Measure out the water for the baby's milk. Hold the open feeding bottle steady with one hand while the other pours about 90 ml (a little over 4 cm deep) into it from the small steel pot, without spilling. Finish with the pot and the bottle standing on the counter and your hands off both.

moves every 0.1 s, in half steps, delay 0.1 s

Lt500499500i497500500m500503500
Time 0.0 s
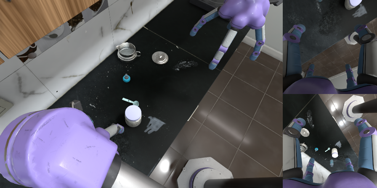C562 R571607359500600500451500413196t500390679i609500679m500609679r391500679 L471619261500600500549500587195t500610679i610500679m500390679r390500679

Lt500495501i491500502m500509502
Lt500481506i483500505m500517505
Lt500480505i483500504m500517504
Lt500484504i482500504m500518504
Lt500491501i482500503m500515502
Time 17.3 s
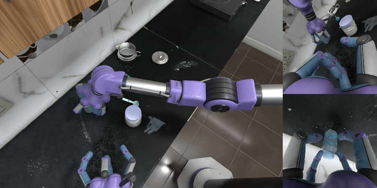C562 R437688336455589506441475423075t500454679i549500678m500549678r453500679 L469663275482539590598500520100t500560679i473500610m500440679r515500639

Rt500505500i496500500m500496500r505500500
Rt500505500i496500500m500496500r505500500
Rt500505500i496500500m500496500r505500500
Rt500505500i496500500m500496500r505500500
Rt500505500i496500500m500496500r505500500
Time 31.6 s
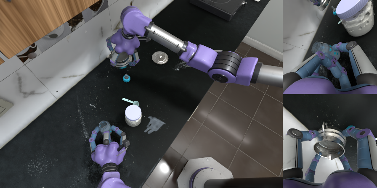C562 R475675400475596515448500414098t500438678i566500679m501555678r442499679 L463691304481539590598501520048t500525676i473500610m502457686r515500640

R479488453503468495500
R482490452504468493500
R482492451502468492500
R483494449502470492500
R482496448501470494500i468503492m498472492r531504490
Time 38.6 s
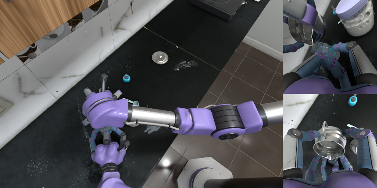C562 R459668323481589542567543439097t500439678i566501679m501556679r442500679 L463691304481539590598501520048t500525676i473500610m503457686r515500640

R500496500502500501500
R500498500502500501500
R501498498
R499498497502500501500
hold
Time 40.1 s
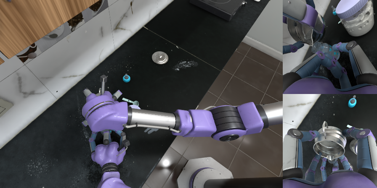C562 R459668323481587545567545441097t500439678i566501679m501556679r442500679 L463692304481539590598501520048t500525676i473500610m503457686r515500640

hold
R500496500504500502500
R499494497506500501500
R500496496506500501500
R499496497504500500500
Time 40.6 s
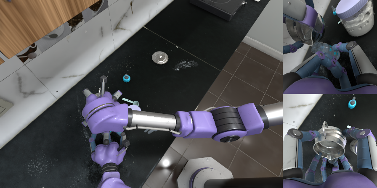C562 R459667322481586547567547442097t500439678i566501679m501556679r442500679 L463692304481539590598501520048t500525676i473500610m503457686r515500640

R501496498504500500500
hold
R501498498502500501500
R500498500502500501500
hold
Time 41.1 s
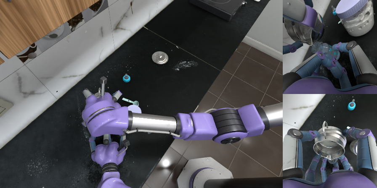C562 R459667322480585550566549443097t500439678i566501679m501556679r442500679 L463692305481539590598501520048t500525676i473500610m503457686r515500640

R501498498502500501500
R501498498503500499500
R499498497503500499500
hold
R501498498502500501500
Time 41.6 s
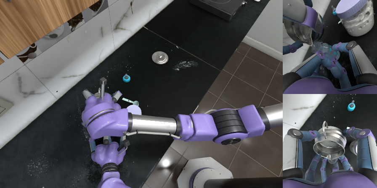C562 R459667322481584551566550444097t500439678i566501679m501556679r442500679 L463692304481539590598501520048t500525676i473500610m503457686r515500640

R501496498504500502500
hold
R500498500503500499500
R500500500503500499500
hold
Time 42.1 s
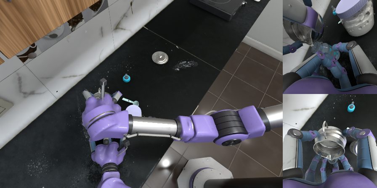C562 R459666322480582553566551445097t500439678i566501679m501556679r442500679 L463692304481539590598501520048t500525676i473500610m503457686r515500640

hold
R500498500
hold
hold
hold
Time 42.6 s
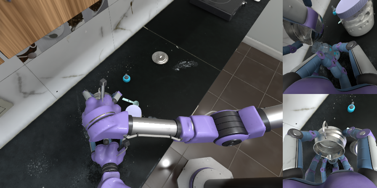C562 R459666322480582553566551445097t500439678i566501679m501556679r442500679 L463692304481539590598501520048t500525676i473500610m503457686r515500640

hold
hold
hold
hold
hold
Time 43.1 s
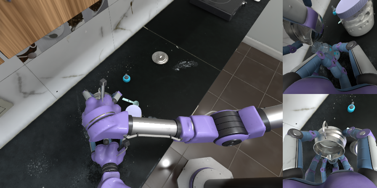C562 R459666322480582553566551445097t500439678i566501679m501556679r442500679 L463692304481539590598501520048t500525676i473500610m503457686r515500640

R501498498504500500500
R500496496506500501500
R501496494506500501500
R500496496506500501500
hold
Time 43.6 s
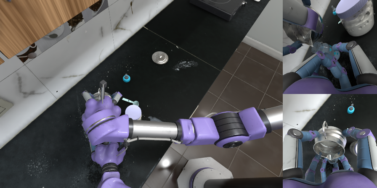C562 R459666321480580556566553447097t500439678i566501679m501556679r442500679 L463692304481539590598501520048t500525676i473500610m503457686r515500640

R501498498503500499500
R500496500503500499500
R499496497504500500500
hold
hold
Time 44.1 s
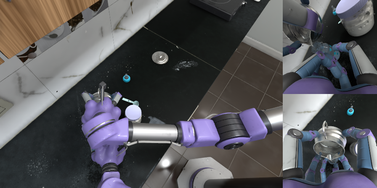C562 R459665321480578559566555449097t500439678i566501679m501556679r442500679 L463692304481539590598501520048t500525676i473500610m503457686r515500640

R500498500502500501500
R501498498504500500500
R502498496504500500500
hold
R499498497504500502500
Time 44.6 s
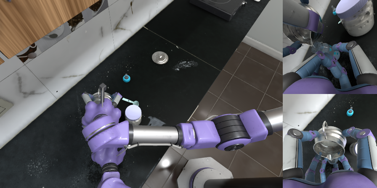C562 R459665321480577561566557451097t500439678i566501679m501556679r442500679 L463692304481539590598501520048t500525676i473500610m503457686r515500640

hold
R499502497494500499500
R501504503486500497500
R500508509477500497500
R501510512470500498500
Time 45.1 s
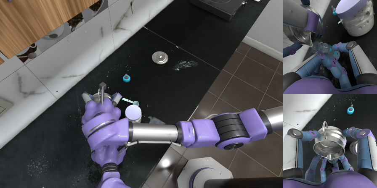C562 R459666320480580556566553447097t500439678i566501679m501556679r442500679 L463691304481539590598501520048t500525676i473500610m503457686r515500640

R499510515465500498500
R499508515465500498500
R498506517465500498500
R498502517465500498500
R498500517470500498500
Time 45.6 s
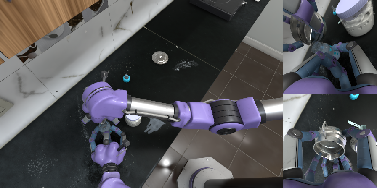C562 R459669323482594529567533434097t500439678i566501679m501556679r442500679 L463692304481539590598501520048t500525676i473500610m503457686r515500640

R498498513479500498500
R499500506487500500500
R501498503496500500500
hold
hold
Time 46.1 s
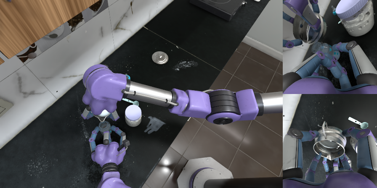C562 R459669325483597516568523430097t500439678i566501679m501556679r442500679 L463692305481539590598501520048t500525676i473500610m503457686r515500640

hold
hold
R497500510498498499500
R497500523496498500500
R496498543491500500500
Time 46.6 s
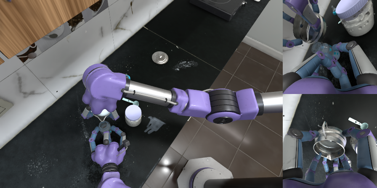C562 R459669326484597516568523431097t500439678i566501679m501556679r442500679 L463691304481539590598501520048t500525676i473500610m503457686r515500640

R497498559488504501500
R499498576487514503500
R505498583487524503500
R507498578489530503500
R508498567493534505500
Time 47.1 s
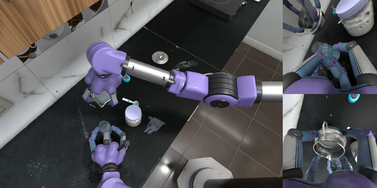C562 R459669344484598507559515421097t500439678i566501679m501556679r442500679 L463692304481539590598501520048t500525676i473500610m503457686r515500640

R511500562495536504500
R512502560495536504500
R511502557497534505500
R514502556498534504500
R514500552498534504500
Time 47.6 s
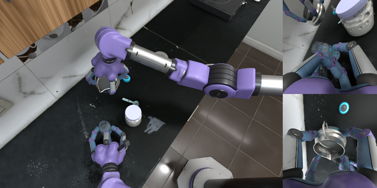C562 R461670361482598508529513405097t500439678i566501679m501556679r442500679 L463692304481539590598501520048t500525676i473500610m503457686r515500640

R514500552497536505500
R515502550497536505500
R516500553498534504500
R515500550498534504500
R515502550498534504500
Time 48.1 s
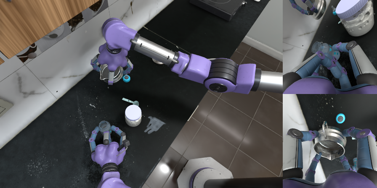C562 R465671375482598511496511401097t500439678i566501679m501556679r442500679 L463692304481539590598501520048t500525676i473500610m503457686r515500640

R516504548497534505500
R518504548499534506500
R521506547500534504500
R519508546498536504500
R519508546497536505500
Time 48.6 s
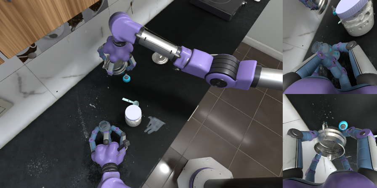C562 R470672388482597516464509407097t500439678i566501679m501556679r442500679 L463692304481539590598501520048t500525676i473500610m503457686r515500640

R522508545497534505500
R523512543497534505500
R520514544496534507500
R521516542496534507500
R523518543496534507500
